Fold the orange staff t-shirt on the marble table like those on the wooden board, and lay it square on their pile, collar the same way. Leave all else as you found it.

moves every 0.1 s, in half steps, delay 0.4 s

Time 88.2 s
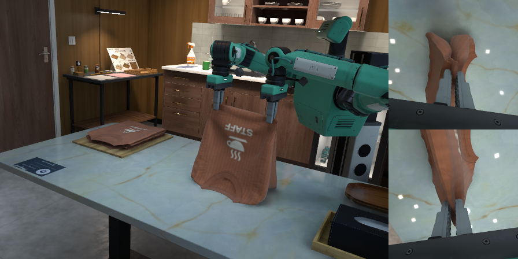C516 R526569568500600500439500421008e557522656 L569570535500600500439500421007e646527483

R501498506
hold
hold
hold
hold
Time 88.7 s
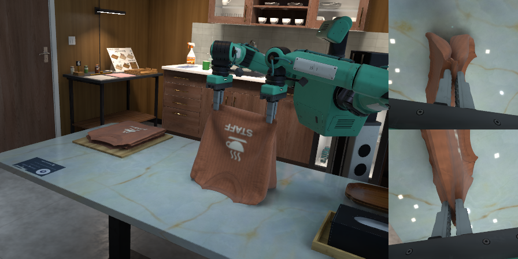C516 R526569568500600500439500421008e557522656 L569570535500600500439500421007e646527483

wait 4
R502496504 L502496504
R502486504e503492494 L502486504e498490500
R502472504e503478494 L502472502e498476500
R502458504e503466492 L502458502e498462500
R502450504e505460491 L502450504e496456500
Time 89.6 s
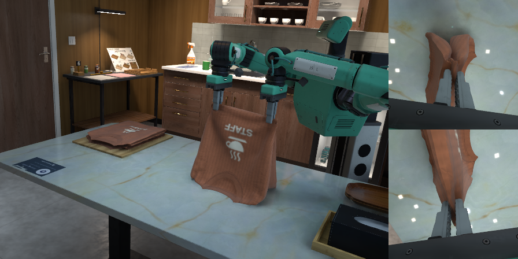C516 R526569568500600500439500421008e557522656 L569570535500600500439500421007e646527483

R502446504e505458491 L502446504e496456502
R502454504e503464492 L502454502e496460500
R502462502e501466492 L502460502e496464500
R502458502e503462492 L502458502e496460500
R502456504e503462492 L502456504e496458500
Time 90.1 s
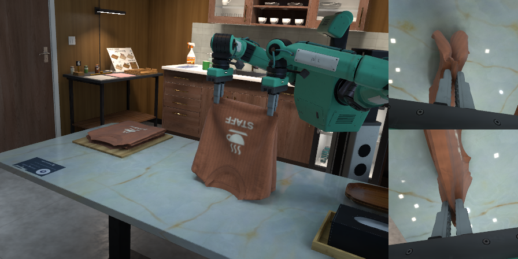C516 R526560568500600500439500421008e557512656 L569560535500600500439500421007e646518483

R502458504e501466494 L502458504e496460500
R502456504e501462494 L502454504e496458500
R502454504e503460494 L502454502e498456500
R502458504e503464494 L502460502e498460500
R502470504e499472494 L502470502e498466500
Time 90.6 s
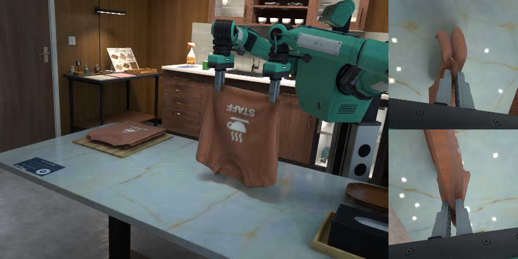C516 R526550568500600500439500421008e557504656 L569550535500600500439500421007e646509483

R502484504e499484494 L500484504e496478498
L500494504
hold
hold
hold
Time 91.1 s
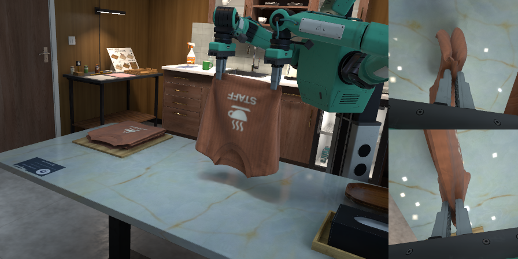C516 R526539568500600500439500421008e557492656 L569540535500600500439499421007e646497483

hold
hold
hold
hold
hold
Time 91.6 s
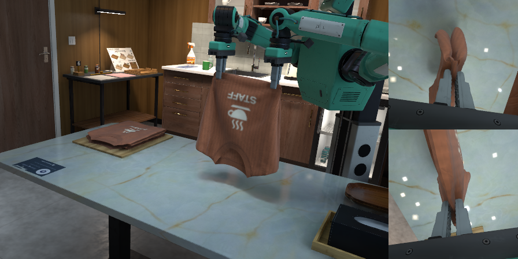C516 R526539568500600500439500421008e557492656 L569540535500600500439500421007e646497483

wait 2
B500499500
B502495502
B506490505
B509483507
B512477509
B515471511
B518467514
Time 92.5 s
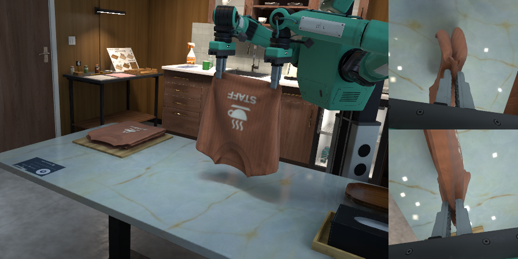C516 R526539568500600500439500421008e556492657 L569540535500600500439500421007e646497483

B521462516
B524457518
B526452520
B528449521
L501496506 B530446522
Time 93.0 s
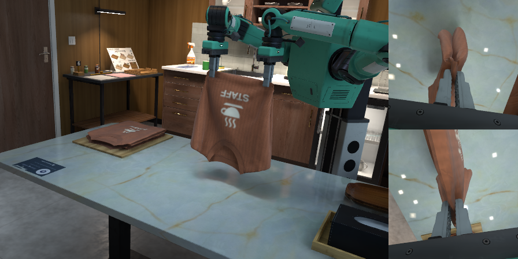C516 R519539574500600500442500418008e546492664 L563540543500600500442500419007e642497494

B531443524
B533440525
B534437526
B536436526
B536435527
